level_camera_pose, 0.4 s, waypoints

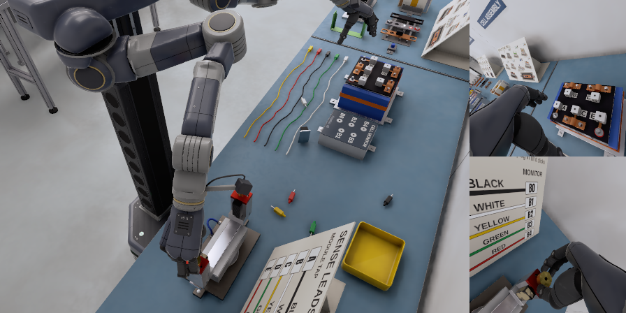R -88 728 333, 0 100 1, -20 1 -98, 19, tips 16 29 124, 23 63 125, 6 63 125, -10 41 57, -21 41 52. L 392 671 1072, 7 100 -4, -95 6 -30, 96, tips 15 12 123, 21 -106 124, 4 -106 125, -13 -107 122, -28 -104 102. Base. Camera 902, 0 76 64, 100 1 0
R478682333500600501480501402019t500500500i500500500m500500500r500500500l500500500 L598668518507600496405506470096t500500500i500500500m500500500r500500500l500500500 B500500500

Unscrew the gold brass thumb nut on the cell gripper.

R478682333499600501530501405005t500521493i498488496m500490496r499501499l500501499
